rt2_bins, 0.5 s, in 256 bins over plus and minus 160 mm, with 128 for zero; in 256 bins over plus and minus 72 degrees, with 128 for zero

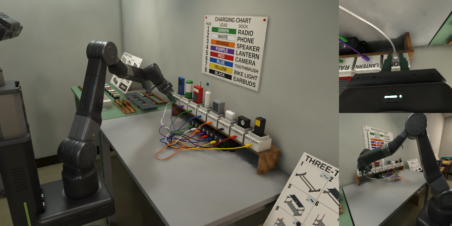R 657 270 122, 58 0 -81, 0 100 0, 20. Base. Camera -68 -1038 610, 44 82 -36, 88 -47 1

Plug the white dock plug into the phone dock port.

0 114 119 147 128 128 128 113 128 128 128
